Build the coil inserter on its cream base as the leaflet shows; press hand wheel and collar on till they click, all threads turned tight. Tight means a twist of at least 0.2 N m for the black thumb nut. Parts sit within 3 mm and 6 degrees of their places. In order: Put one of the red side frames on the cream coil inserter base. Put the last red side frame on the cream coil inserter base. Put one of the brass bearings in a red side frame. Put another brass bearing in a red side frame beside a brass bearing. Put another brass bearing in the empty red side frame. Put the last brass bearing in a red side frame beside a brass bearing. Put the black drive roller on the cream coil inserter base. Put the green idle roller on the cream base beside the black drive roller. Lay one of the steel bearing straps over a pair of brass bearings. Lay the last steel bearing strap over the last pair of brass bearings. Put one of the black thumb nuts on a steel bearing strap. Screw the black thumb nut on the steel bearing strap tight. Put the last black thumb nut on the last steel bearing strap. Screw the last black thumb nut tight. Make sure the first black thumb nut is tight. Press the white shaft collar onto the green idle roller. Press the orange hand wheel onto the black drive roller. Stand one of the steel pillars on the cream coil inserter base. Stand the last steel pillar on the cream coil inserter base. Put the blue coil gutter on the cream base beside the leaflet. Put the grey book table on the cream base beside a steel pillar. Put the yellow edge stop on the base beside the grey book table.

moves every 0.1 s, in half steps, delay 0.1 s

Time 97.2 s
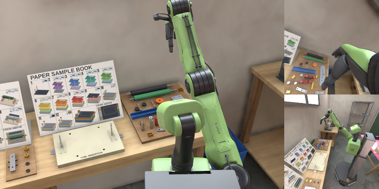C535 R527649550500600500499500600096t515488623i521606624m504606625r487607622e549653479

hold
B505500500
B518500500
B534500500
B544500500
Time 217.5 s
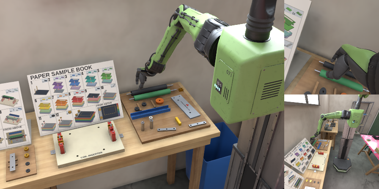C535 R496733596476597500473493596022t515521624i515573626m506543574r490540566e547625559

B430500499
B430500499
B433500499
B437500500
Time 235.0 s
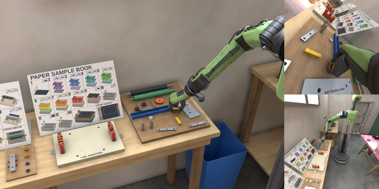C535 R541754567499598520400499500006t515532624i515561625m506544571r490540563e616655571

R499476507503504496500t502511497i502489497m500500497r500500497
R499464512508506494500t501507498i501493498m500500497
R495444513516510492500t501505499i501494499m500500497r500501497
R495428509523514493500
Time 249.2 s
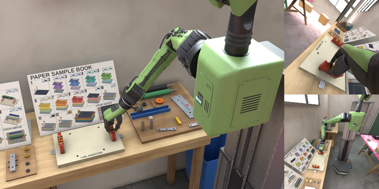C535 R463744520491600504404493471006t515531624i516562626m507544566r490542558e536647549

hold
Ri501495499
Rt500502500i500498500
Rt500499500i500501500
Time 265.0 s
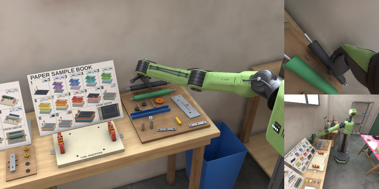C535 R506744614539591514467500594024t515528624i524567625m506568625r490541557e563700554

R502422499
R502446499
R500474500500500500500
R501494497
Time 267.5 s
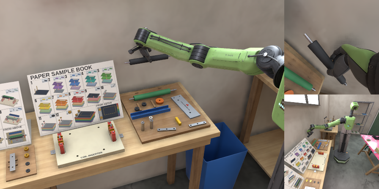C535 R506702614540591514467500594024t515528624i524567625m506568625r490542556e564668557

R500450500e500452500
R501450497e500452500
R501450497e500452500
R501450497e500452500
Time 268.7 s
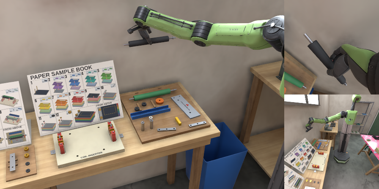C535 R506678614540591514467500595024t515528624i524567625m506568625r490542556e564642557

hold
R502494499
hold
R496510482497500499500
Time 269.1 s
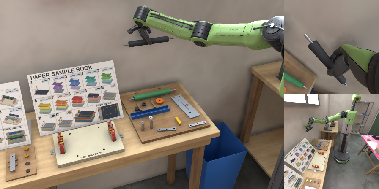C535 R506678614540591514467500594024t515528624i524567625m506568625r490542556e564642557

R487532460495500498500t502522493m499487495r500501499
R478556431492498497500
R475570412489498496500
R480578399489500496500
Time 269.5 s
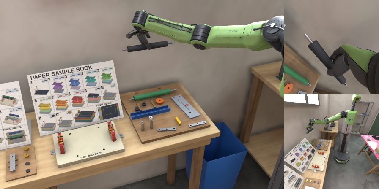C535 R503684607540591511467503594024t515528624i524567625m506567625r490543555e562646554

R485578394488500497500
R490578392487500495500
R492574391487500495500
R497574388487500495500
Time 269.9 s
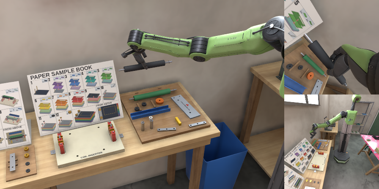C535 R500701585543590503467512593024t515528624i524567625m506567625r490543555e560656545

R504572387487500495500
R509568385486500494500
R513566385486502494500
R514558391488502494500
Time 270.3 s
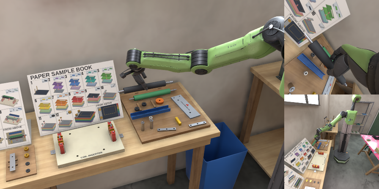C535 R500716562547588495467522592024t515528624i524567625m506567625r490543555e560666535

R517552401488502494500
R517540416491502495500
R516530432493502495500
R509516458
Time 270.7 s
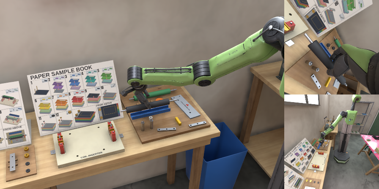C535 R504728541550586488469531590024t515528624i524567625m506567625r490543555e562673525

R503506483497500499500
hold
hold
hold
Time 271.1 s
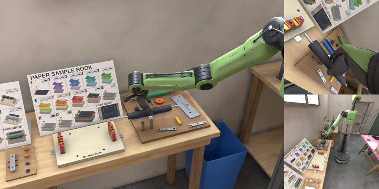C535 R505730536551585486470533590024t515528624i524567625m506567625r490543555e563675523

hold
B501500500
Rt501522493m500487495 B508500500
B519500500
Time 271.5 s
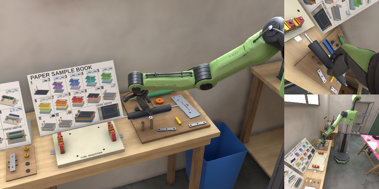C535 R505730535551585486470533590024t515528624i524567625m506567625r490543555e562675522

B532500499
B543500499
B552500499
B560500499
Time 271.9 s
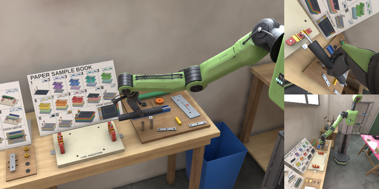C535 R492730531551585486470533590024t515528624i524567625m506567625r490543555e552675519

B565500499
B568500499
B569500499
B568500499
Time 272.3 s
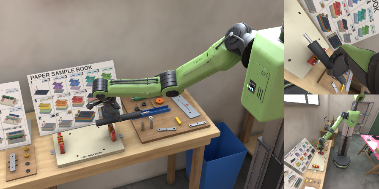C535 R466730522551585486470533590024t515528624i524567625m506567625r490543555e527675510

B564500499
B557500499
B549500499
B539500499
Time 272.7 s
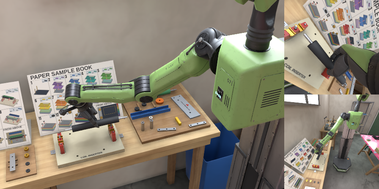C535 R442730514551585485471533590024t515528624i524567625m506567625r490543555e502675502

B528500500
B516500500
hold
hold
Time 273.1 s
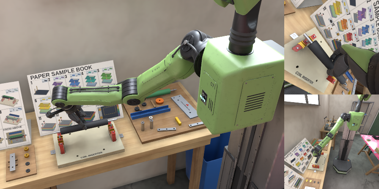C535 R432730511551585485471533590024t515528624i524567625m506567625r490543555e490675498

hold
hold
hold
R502514495501498502500
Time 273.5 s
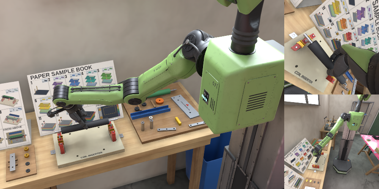C535 R433730511551585485471533590024t515528624i524567625m506567625r490543555e490675498

R507528492499496503500
R508534494499496503500
R503530496498498501500
R499524498498498501500
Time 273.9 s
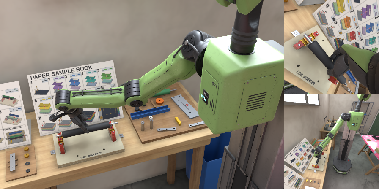C535 R434736510550586486468533589024t515528624i524567625m506567625r490543555e492677497

R498518496
hold
R502502499500500500500
hold
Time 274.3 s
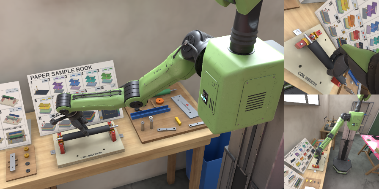C535 R434739510550586486468534588024t515528624i524567625m506567625r490543555e492677496

hold
hold
hold
R500496500
hold
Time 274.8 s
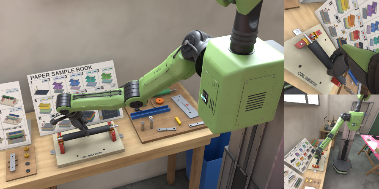C535 R434739510550585485468534588024t515528624i524567625m506567625r490543555e492677496

R498496501
hold
R500498500
hold
hold
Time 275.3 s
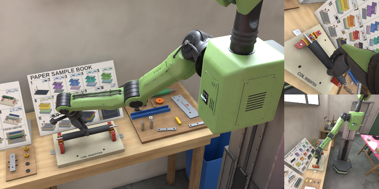C535 R434739510550585486468534588024t515528624i524567625m506567625r490543555e492677496

hold
R499500498
R500504500
R500506500499500498500
R502506499
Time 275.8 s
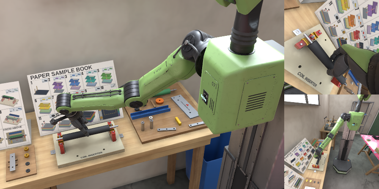C535 R434740510550585485468534588024t515528624i524567625m506567625r490543555e492677496

R499508498
R500514500498500501500
R500516500
R500514500
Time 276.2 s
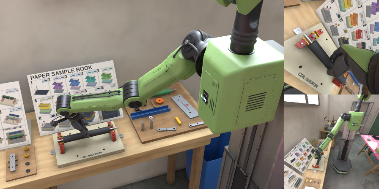C535 R434742510550585484468535588024t515528624i524567625m506567625r490543555e491676495

R500510500
R500506500499500498500
R500504500
hold
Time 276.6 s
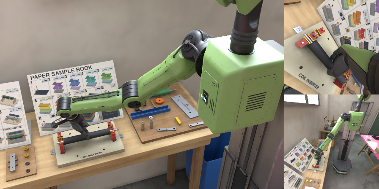C535 R434745510551584484468536588024t515528624i524567625m506567625r490543555e490676494

hold
hold
R502498499t500511497i499494498m500493497
Rt500501500i500499500m500499500
Rt500499500i500502500m500501500
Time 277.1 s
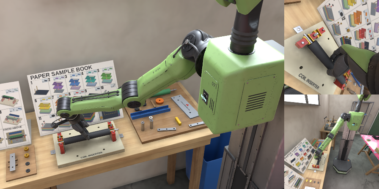C535 R434745510551584484468536588024t515527624i524567625m506567625r490543555e490676494

Rt500498500i500503500m500503500
Rt500497500i500504500m500504500
Rt500494500i500505500m500505500r500499503
Rt500495500i500503500m500503500r500499505
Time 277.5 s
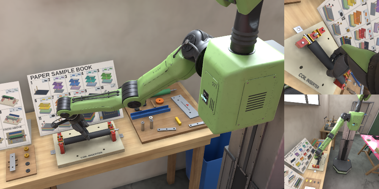C535 R434745510551585484468536588030t515525624i524570625m507571626r490543555e490676494

Rr500499505
Rr500499505
Rr500499505
R500488500r500499504
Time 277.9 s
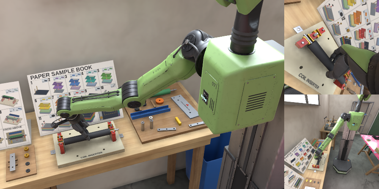C535 R434745510551585484468536588038t515520624i524573625m507574626r490541562e490676494

R499466498502500499500r500499503
R508440503505498497500
R523416511512498497500
R540416523515492499500
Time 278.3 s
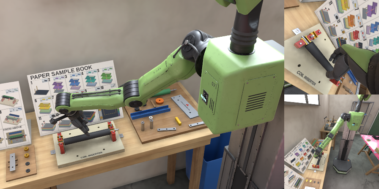C535 R434738510552584485468535588038t515520624i524573625m507574626r490540566e491676496

R552432535519484502500
R567454552523480507500
R578466569528480509500
R584478586535486508500
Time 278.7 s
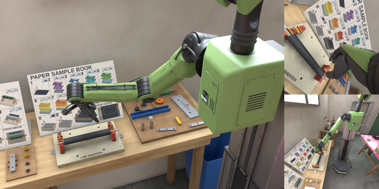C535 R446723520549587505457519588038t515520624i524573625m507574626r490540566e503680508

R583488600535498503500
R581496610535512499500
R575502615536522496500
R571508619534522497500
